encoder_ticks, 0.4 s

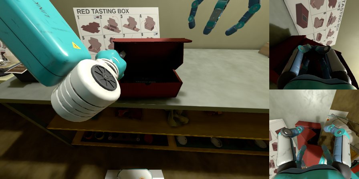R joints 124 55 -126 107 125 -52 -90, 444 -200 230, 2 7 -100, -79 61 3, 73, tips 0 -43 123, 43 0 123, 0 43 123, -43 0 123. L joints 90 15 -121 114 9 -107 0, 462 63 133, 98 -1 -21, 17 63 76, 2, tips 0 7 122, 7 0 121, 0 -8 124, -8 0 121. Torso joints 471. Base. Head 0 43. Camera 159 -1 270, 73 0 -68, 0 -100 0
3457,2669,620,3265,3467,1451,1019,73,0,-43,123,43,0,123,0,43,123,-43,0,123,3076,2223,674,3348,2147,836,2052,2,0,7,122,7,0,121,0,-8,124,-8,0,121,471,0,0,2048,2047,2537

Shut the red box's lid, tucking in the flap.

3346,2479,739,2966,3641,1164,1004,83,0,-48,123,48,0,123,0,48,123,-48,0,123,3076,2222,674,3346,2149,837,2051,0,1,-11,109,-15,4,103,3,13,110,8,5,110,472,0,0,2048,2047,2536
